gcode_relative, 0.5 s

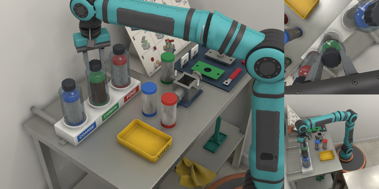R 595 347 1073, 0 1 -100, 30 96 1, 40. Camera -322 812 1815, 61 -44 -66, -60 -80 -2

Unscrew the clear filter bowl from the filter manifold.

G91 G1 X0.7 Y-0.5 Z0.5 A-0.1 B0.3 C59.2 S30.6
